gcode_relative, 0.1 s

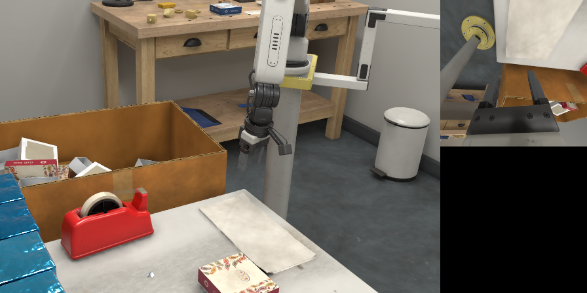R 448 -39 875, -8 -14 -99, 87 -50 0, 48. Camera 1634 124 1497, -88 -18 -44, -22 97 5

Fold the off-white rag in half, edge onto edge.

G91 G1 X1.1 Y0.0 Z1.7
